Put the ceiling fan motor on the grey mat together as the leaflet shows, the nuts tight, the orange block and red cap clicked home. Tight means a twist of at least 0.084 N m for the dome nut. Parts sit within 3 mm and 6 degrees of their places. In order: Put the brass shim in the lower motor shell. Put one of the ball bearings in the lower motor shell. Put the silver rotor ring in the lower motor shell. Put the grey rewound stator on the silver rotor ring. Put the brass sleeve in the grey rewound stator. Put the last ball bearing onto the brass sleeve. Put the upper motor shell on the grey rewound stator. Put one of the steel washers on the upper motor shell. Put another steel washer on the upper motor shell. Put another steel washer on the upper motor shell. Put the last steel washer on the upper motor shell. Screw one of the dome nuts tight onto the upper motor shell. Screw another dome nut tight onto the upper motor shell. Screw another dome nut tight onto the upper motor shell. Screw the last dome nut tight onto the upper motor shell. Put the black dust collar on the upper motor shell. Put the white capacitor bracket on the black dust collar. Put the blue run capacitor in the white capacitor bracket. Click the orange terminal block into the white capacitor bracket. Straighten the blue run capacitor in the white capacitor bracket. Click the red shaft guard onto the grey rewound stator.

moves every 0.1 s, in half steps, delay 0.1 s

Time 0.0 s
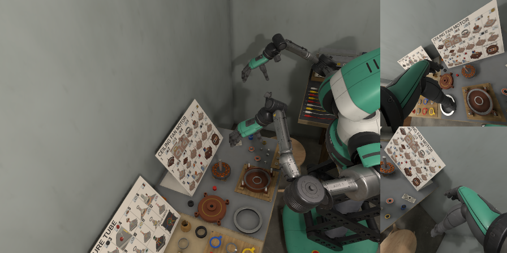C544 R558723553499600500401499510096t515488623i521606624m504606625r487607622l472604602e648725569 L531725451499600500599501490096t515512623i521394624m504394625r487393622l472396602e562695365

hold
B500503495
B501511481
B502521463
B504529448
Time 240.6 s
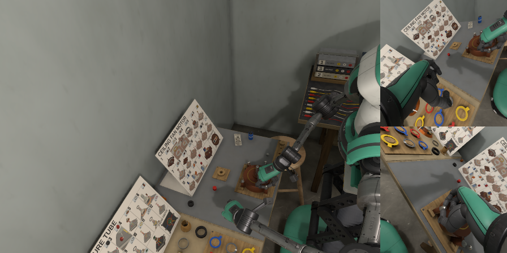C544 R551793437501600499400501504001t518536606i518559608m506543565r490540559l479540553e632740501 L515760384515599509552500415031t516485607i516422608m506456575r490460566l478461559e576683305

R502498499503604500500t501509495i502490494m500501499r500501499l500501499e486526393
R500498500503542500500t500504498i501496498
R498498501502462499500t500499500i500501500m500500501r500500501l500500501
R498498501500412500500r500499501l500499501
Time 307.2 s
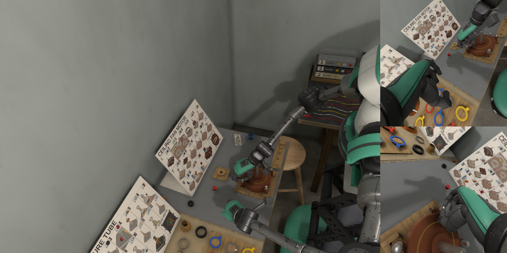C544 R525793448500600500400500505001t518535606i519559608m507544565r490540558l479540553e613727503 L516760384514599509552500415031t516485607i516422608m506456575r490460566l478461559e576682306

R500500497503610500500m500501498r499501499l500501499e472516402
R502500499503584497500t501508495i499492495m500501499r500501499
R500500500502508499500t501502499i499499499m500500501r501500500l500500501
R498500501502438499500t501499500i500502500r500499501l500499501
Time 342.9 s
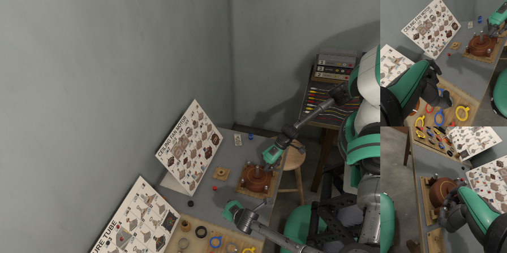C544 R562793461501600502422501437005t518532606i519561608m507544564r490541558l478541552e650731522 L515761384515599509552500415031t516485607i516422608m506456575r490460566l478461559e576683305

R498500501497398500500t499500500i499501500m500499505l501498502
R498498501496408501500t499505500i500495500m499500509r500500507l501498506
R499496498496428501500t499503500i500495500r500500507
Rt500499500i500495500l500500504
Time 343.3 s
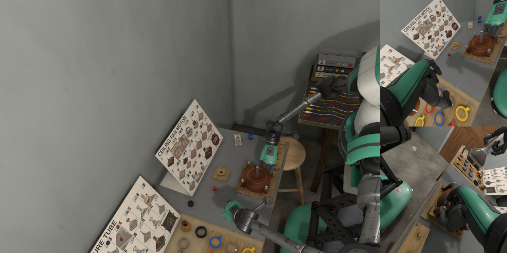C544 R562793462500600501471501404003t518534607i519560608m506543571r490540563l479539557e640726523 L515761384514599509552500415031t516485607i516422608m506456575r490460566l478461559e576683305

R500498500499508498500t500504497i500496497m500500501r500500501
R501500502500548497500t501510495i501493495m500500497r500500497l500500498
R501500504502578499500t501514493i502490493
R503498500500592500500t501512494m500500497r500500497l501500497e566518499
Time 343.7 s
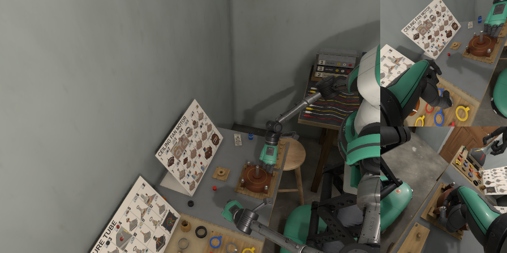C544 R562793461501600501457501410002t518534606i518559608m506544572r490540564l479539558e640726523 L515761384515599509552500415031t516485607i516422608m506456575r490460566l478461559e576683305

R503498500500598500500t501512494i503488493m500500497r500500497l501501497e572540475
R503498497500602500500m500500497
R503498497501608502500i502487492m500500497r500500497l500501498
R502498499503612500500
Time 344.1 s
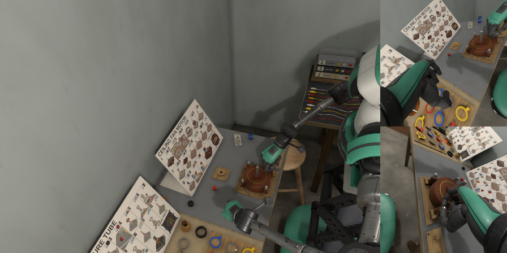C544 R562793462501600500408501461001t517535606i522558608m506544568r490540561l479540555e654733519 L515761384515599509552500415031t516485607i516422608m506456575r490460566l478461559e576683305

R501498502503614500500m500500497r500501497l500500498
R501498502503614500500
R501498502503612500500m500500497l500501498e490548379
R501498502503584500500t501508496i498491494m500500499
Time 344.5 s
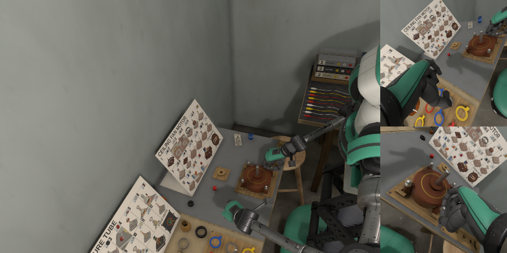C544 R563793462500600499409500542001t518535606i522558608m506544565r491541558l479540553e661747498 L516760384514599509552500415031t516485607i516422608m506456575r490460566l478461559e576683305

R498498501503508500500t500502499i499498499m500500501r500500501l500500501
R498498501502438499500t500499500i501501500
R500498503500402500500t500499500i502502500
R498500501499390498500t500498500i501503500
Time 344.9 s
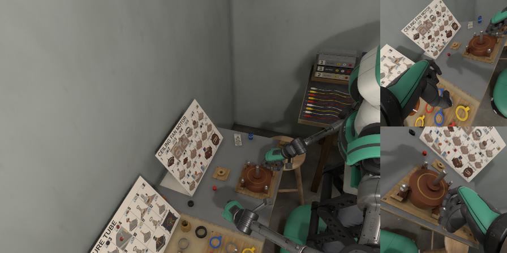C544 R562793462500600501407500537002t518534607i521559608m506544565r491541558l478540553e660748493 L515760384514599509552500415031t516485607i516422608m506456575r490460566l478461559e576683305

R499500498497386500500i501502500e476434617
R499500498497386500500m500500501
R500498500497392500500i500501500
R498498501497396500500i498501500m500500503r500500502l500500502
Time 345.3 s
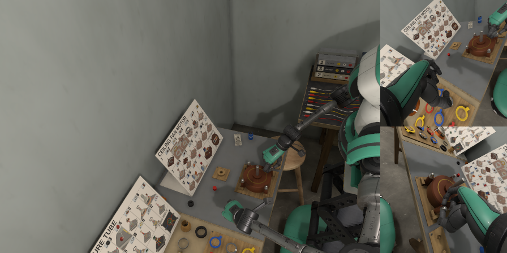C544 R562793462501600502410501456005t518532607i523561608m506544566r491541558l478540553e656736516 L515760384514599509552500415031t516485607i516422608m506456575r490460566l478461559e576683305

R498498501496398501500m500500505l501498503
R497498500496398501500t500502500i497498500m500500507r499499507l501499506
R497498497497414500500t500505500i498495500
R500498497497438500500i499494500l500500503
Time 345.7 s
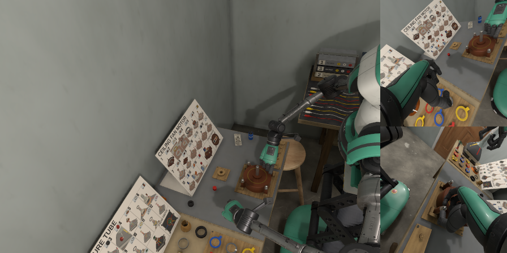C544 R562793462500600501463501407004t518533607i520561608m506543573r490540564l479539558e642726524 L515760384514599509552500415031t516485607i516422608m506456575r490460566l478461559e576683305

R502498499497478500500t500500499i499498499
R500498500499520498500t500505496i500495495m500500499r500501499l500500499
R501500502502560499500t501510494i502491493m500500497r500500497l501500497
R501498502502584499500t501512494i502489493
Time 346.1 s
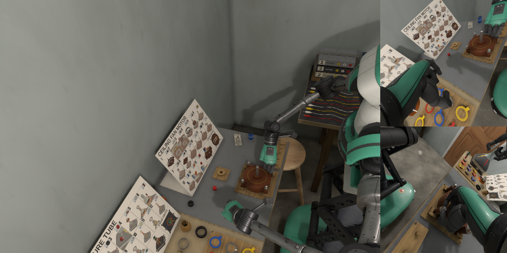C544 R562793461501600501468501405002t518534606i518559608m506544573r490540565l479539559e638726523 L515761384515599509552500415031t516485607i516422608m506456575r490460566l478461559e576683305

R502498499500596500500m500500497r500500497l501500497e576534485
R502498499500604500500t501512494i502488493m500500497r500500497
R502498499501608502500m500500497l500500498e572562437
R502498499501612502500m500500497r500501497l500500498
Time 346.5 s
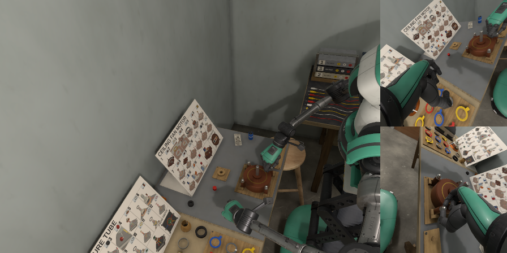C544 R562793462501600500409501460002t518535606i518559608m506544569r490540561l479539555e655735517 L515760384515599509552500415031t516485607i516422608m506456575r490460566l478461559e576682305

R501498502503614500500
R501498502503614500500i503487493m500500497r500501497l501501498
R500498500503612500500e500554379
R500498500503608500500t500510494i502488493m500500497l500500498
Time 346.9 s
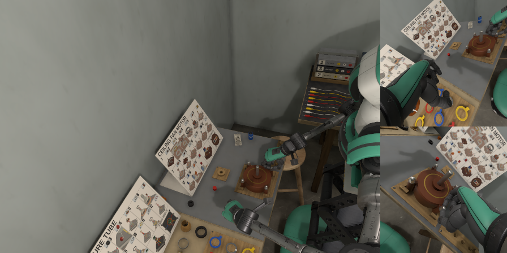C544 R563793462500600499405500531001t518535606i520559608m506544566r490541558l479540553e662745500 L516760384514599509552500415031t516485607i516422608m506456575r490460566l478461559e576682305

R500498500503556500500t500505497i498495497m500500499l500499500
R500498500502476499500t500501500i498501500m500500502r500500501l500500501
R498500501502418499500t501499500i500502500e510472592
R498500501500396500500t501498500i500503500l500500501
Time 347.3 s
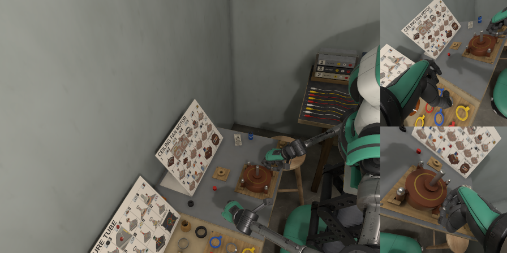C544 R562793462500600500411500546002t518534606i519559608m506544565r490541558l479540553e661750489 L515761383515599509552500415031t516485607i516422608m506456575r490460566l478461559e576683305

R500500500499388498500
R499500498497386500500
R499500498497390500500t499500500i500501500
R499498498497394500500m500500504r500500503l500500502
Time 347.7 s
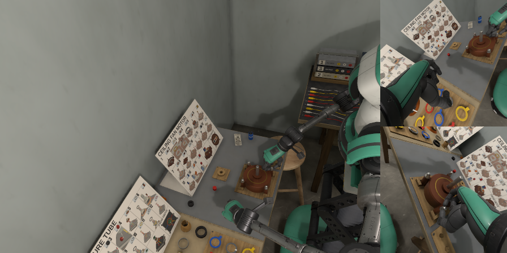C544 R562793462500600501405501467005t519532606i519561608m506544566r490541559l478539554e658739512 L516760384514599509552500415031t516485607i516422608m506456575r490460566l478461559e576683305

R498498501497396500500i499500500m500500506r500499504
R498498501497398500500m500500506
R499498498497404500500t500504500i500496499m500500504r500500505l501500504
R499498496496422498500t500505500i501494499l501500504
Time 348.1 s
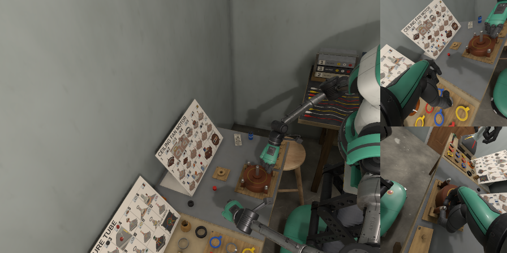C544 R562793462500600502453502412005t518533606i518562608m506543572r490540562l478539556e645728523 L515760384514599509552500415031t516485607i516422608m506456575r490460566l478461559e576683305

R500498497496446498500t500502500
R500498497497472500500t500501498i501498498
Rt500506496i501494496m500500498r500500498l500500498
R500500500t501510494i502491494m500500497r500500497
